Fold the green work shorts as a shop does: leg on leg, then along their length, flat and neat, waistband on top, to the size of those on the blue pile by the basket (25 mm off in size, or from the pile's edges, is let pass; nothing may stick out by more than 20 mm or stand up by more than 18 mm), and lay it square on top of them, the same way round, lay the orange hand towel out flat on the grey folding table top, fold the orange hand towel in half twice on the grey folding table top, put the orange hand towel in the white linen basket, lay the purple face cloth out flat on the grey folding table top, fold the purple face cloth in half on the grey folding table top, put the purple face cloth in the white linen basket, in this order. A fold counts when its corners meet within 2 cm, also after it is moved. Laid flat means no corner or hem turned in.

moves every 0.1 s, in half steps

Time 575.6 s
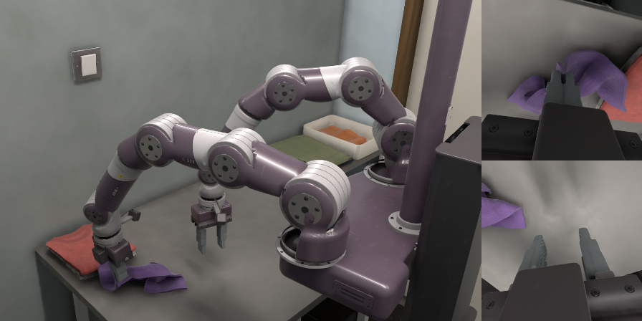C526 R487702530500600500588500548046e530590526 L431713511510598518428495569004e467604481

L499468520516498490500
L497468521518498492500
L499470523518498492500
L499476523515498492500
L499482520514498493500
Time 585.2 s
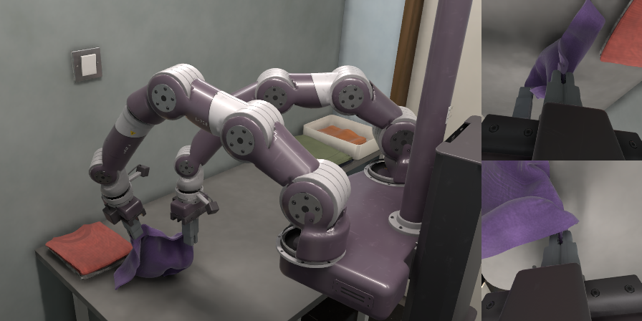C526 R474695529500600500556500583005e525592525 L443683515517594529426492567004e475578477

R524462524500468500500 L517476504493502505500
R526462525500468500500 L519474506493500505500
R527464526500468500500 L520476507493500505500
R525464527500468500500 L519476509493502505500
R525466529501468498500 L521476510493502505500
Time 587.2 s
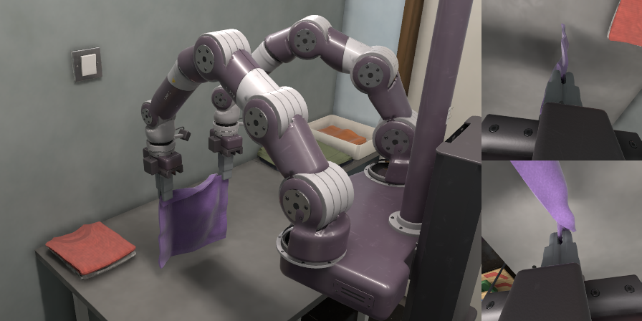C526 R495666565500600499442501582004e545565543 L459665530503600504428500570004e495563489

R516484537503470500500 L510492522495500503500
R514486533500474500500 L509494521495500503500
R510488525500480500500 L508496515
R507492519500486500500 L506496511497500500500
hold
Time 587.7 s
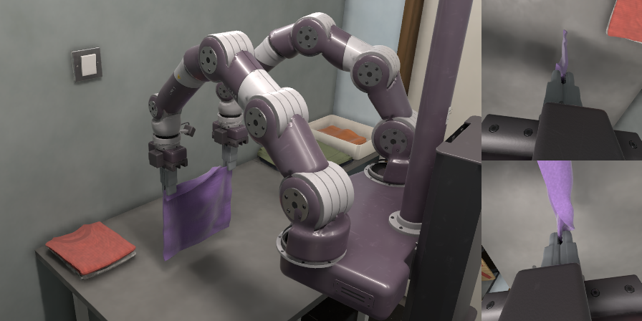C526 R498663573500600499428500569004e547564546 L461664535501600500428501569004e497565492

R502498501 L503498500
hold
hold
hold
hold
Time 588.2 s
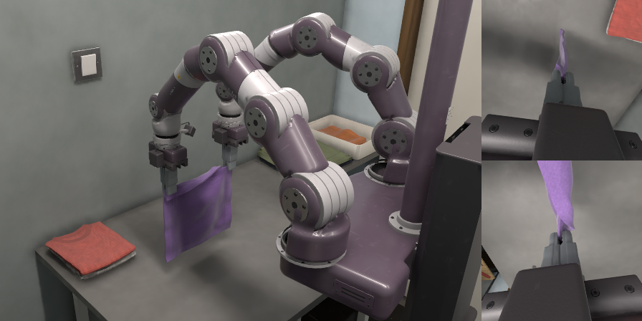C526 R498663573500600500428500569004e547564546 L461664535501600500428501569004e497565493

hold
R500498497 L500500497
hold
hold
R503498497500498500500 L503498497499502502500
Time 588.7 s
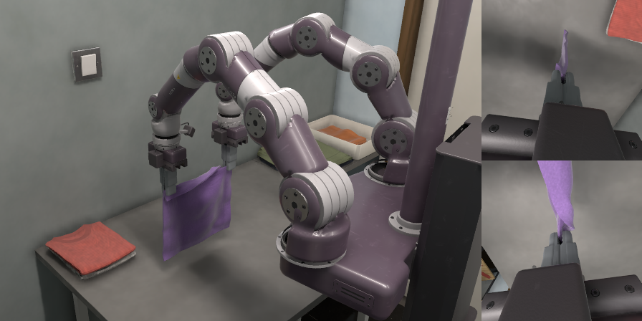C526 R498663573500600500428500569004e547564546 L461665534501600500428501569004e497565493

hold
L503498500500500500500
hold
L501498498
hold
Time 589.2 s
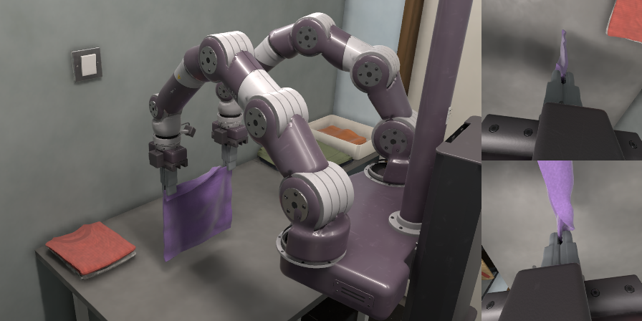C526 R498663572500600499427500569004e547564546 L461665534501600500428501570004e497565493

hold
hold
hold
hold
hold
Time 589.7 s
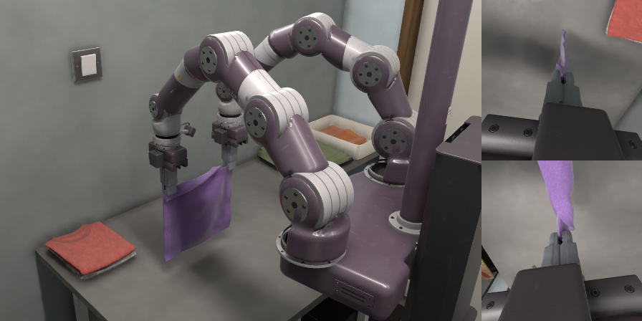C526 R498663572500600499427500569004e547564546 L461665534501600500428500570004e497565493

hold
hold
hold
hold
hold
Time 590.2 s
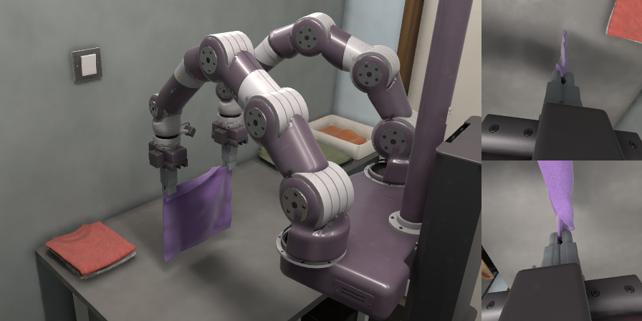C526 R498663572500600499427500569004e547564546 L461665534501600500428500570004e497565493

hold
hold
hold
hold
hold
